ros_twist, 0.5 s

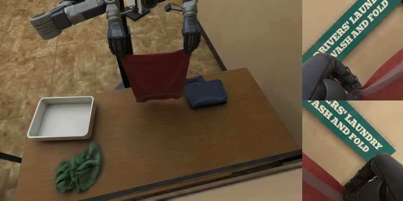R 484 12 544, 42 -5 -91, 91 3 42, 0, tips 16 36 125, 18 52 126, 3 52 125, -13 47 121, -28 49 109. L 516 308 541, 42 -5 -91, -88 24 -41, 2, tips 11 -37 124, 22 -52 126, 4 -54 126, -13 -47 122, -28 -49 109. Base. Camera 1066 32 1079, -50 9 -86, 20 98 -1

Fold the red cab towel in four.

right_twist: {linear: {x: 0.148, y: -0.103, z: 0.004}, angular: {x: 0.01, y: 0.00, z: 0.09}}
right_gripper: {position: 0.000}
right_thumb: {thumb_x: 0.000, thumb_y: 0.000, thumb_z: 0.000}
right_index: {index_x: 0.000, index_y: 0.000, index_z: 0.000}
right_middle: {middle_x: 0.000, middle_y: 0.000, middle_z: 0.000}
right_ring: {ring_x: 0.000, ring_y: 0.000, ring_z: 0.000}
right_little: {little_x: 0.000, little_y: 0.000, little_z: 0.000}
left_twist: {linear: {x: 0.116, y: -0.100, z: 0.007}, angular: {x: -0.02, y: 0.00, z: 0.15}}
left_gripper: {position: 0.000}
left_thumb: {thumb_x: 0.000, thumb_y: 0.000, thumb_z: 0.000}
left_index: {index_x: 0.000, index_y: 0.000, index_z: 0.000}
left_middle: {middle_x: 0.000, middle_y: 0.000, middle_z: 0.000}
left_ring: {ring_x: 0.000, ring_y: 0.000, ring_z: 0.000}
left_little: {little_x: 0.000, little_y: 0.000, little_z: 0.000}
cmd_vel: {linear: {x: 0.000, y: 0.000}, angular: {z: 0.000}}
